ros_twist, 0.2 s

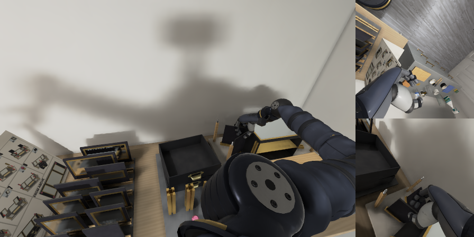R 121 -738 167, 1 0 -100, 95 -32 1, 17, tips 15 30 124, 24 63 125, 6 63 125, -10 42 64, -21 39 58. L 659 197 415, 89 44 -14, 12 6 99, 36, tips 15 -21 124, 24 -73 125, 7 -72 125, -10 -40 66, -21 -39 59. Base. Head -60 36. Camera 95 -76 687, 41 -70 -59, -86 -51 0

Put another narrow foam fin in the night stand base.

right_twist: {linear: {x: -0.001, y: 0.001, z: 0.113}, angular: {x: -0.02, y: 0.04, z: 0.00}}
right_gripper: {position: 0.017}
right_thumb: {thumb_x: 0.000, thumb_y: 0.000, thumb_z: 0.000}
right_index: {index_x: 0.000, index_y: 0.000, index_z: 0.000}
right_middle: {middle_x: 0.000, middle_y: 0.000, middle_z: 0.000}
right_ring: {ring_x: 0.000, ring_y: -0.005, ring_z: 0.003}
right_little: {little_x: -0.004, little_y: 0.001, little_z: 0.005}
left_twist: {linear: {x: 0.000, y: 0.000, z: 0.000}, angular: {x: 0.00, y: 0.00, z: 0.00}}
left_gripper: {position: 0.036}
left_thumb: {thumb_x: 0.000, thumb_y: 0.000, thumb_z: 0.000}
left_index: {index_x: 0.000, index_y: 0.000, index_z: 0.000}
left_middle: {middle_x: 0.000, middle_y: 0.000, middle_z: 0.000}
left_ring: {ring_x: 0.000, ring_y: 0.000, ring_z: 0.000}
left_little: {little_x: 0.000, little_y: 0.000, little_z: 0.000}
cmd_vel: {linear: {x: 0.000, y: 0.000}, angular: {z: 0.00}}
head: {pan: 0.00, tilt: 0.00}
